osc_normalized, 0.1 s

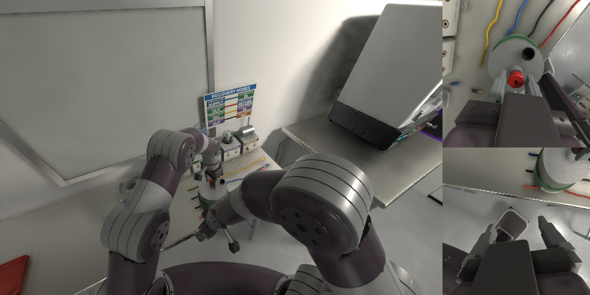R 271 54 198, 21 25 -95, 76 -65 0, 91. L 490 59 160, -1 0 -100, -67 -74 1, 43. Base. Camera 25 3 823, 73 2 -69, 3 -100 0

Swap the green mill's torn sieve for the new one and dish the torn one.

[0.000, 0.000, 0.000, 0.000, 0.000, 0.000, -0.94, 0.000, 0.000, 0.000, 0.002, 0.002, -0.337, 0.09, 0.000, 0.000, 0.000]
